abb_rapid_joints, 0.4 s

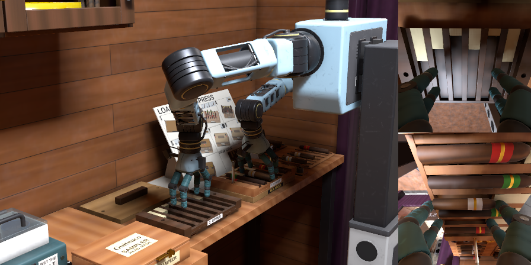R joints 62 15 -101 104 60 -98 96, 307 -49 54, -1 -31 -95, 100 -2 0, 96, tips 19 -56 131, 19 56 131, -19 47 133, -19 -48 133. L joints 87 72 -125 124 -115 60 -31, 334 284 60, 0 0 -100, -1 -100 0, 86, tips 19 51 131, 19 -51 131, -19 -51 131, -19 52 131. Torso joints 863. Base. Camera -542 1418 617, 58 -78 -25, -80 -60 -1
T_ROB_R: MoveAbsJ [61.8,14.8,-101.5,103.9,60.4,-98.0,95.7], vmax, fine, tool0;
T_ROB_R: g_MoveTo 96.0;
T_ROB_R: Set_thumb [18.6,-55.8,131.3];
T_ROB_R: Set_index [18.6,56.4,131.2];
T_ROB_R: Set_middle [-18.6,47.1,132.8];
T_ROB_R: Set_ring [-18.6,-47.5,132.8];
T_ROB_L: MoveAbsJ [86.7,71.9,-124.6,123.9,-114.5,60.3,-31.4], vmax, fine, tool0;
T_ROB_L: g_MoveTo 86.4;
T_ROB_L: Set_thumb [18.5,51.1,130.9];
T_ROB_L: Set_index [18.6,-51.4,131.2];
T_ROB_L: Set_middle [-18.6,-51.5,131.0];
T_ROB_L: Set_ring [-18.6,51.6,131.0];
Set_torso [863.4];
Set_base [0.0,0.0,0.0];

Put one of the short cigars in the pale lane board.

T_ROB_R: MoveAbsJ [61.3,14.7,-101.9,103.3,59.8,-97.4,95.6], vmax, fine, tool0;
T_ROB_R: g_MoveTo 81.3;
T_ROB_R: Set_thumb [18.6,-50.9,132.2];
T_ROB_R: Set_index [18.6,47.3,132.9];
T_ROB_R: Set_middle [-18.6,47.6,132.7];
T_ROB_R: Set_ring [-18.6,-48.1,132.7];
T_ROB_L: Set_thumb [18.5,51.6,130.9];
T_ROB_L: Set_index [18.6,-52.1,131.2];
T_ROB_L: Set_middle [-18.6,-51.4,130.6];
T_ROB_L: Set_ring [-18.6,51.3,131.0];
Set_base [0.2,-0.2,0.0];
